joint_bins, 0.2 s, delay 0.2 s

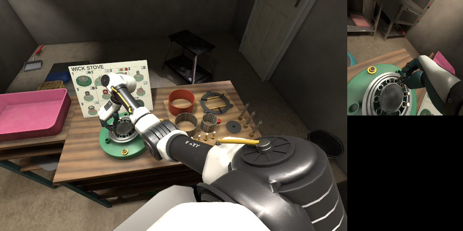R joints 44 -2 57 40 -96 -78, 560 -90 154, -3 8 -100, 7 99 8, 0, tips 15 42 124, 24 56 126, 5 50 124, -10 43 56, -22 42 51. Torso joints 459. Base. Head -39 52. Camera 51 -49 775, 48 -39 -79, -62 -78 0

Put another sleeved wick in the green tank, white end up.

129 128 123 128 131 125 0 128 128 128 128 128 128 128 128 128 128 128 128 128 128 128 128 128 128 128 128 128
